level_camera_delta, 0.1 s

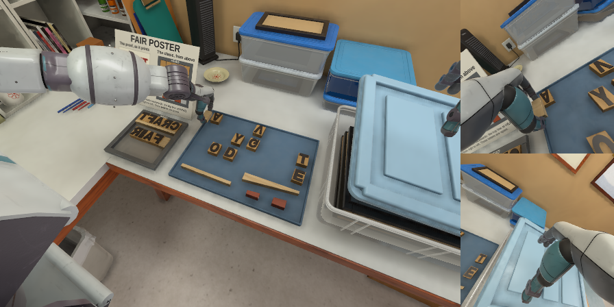R 421 266 320, 0 100 0, 50 0 87, 119, tips 21 -14 152, 30 130 154, 6 130 155. L -99 598 656, 1 100 2, -37 3 -93, 28, tips 22 -24 153, 22 -90 154, 9 -54 81. Camera 1465, 0 80 60, 100 0 0

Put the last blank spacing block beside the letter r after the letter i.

R500500500500500500500t500500500i500500500m500500500 L442499494499500500485t501488498i501512498m500499498
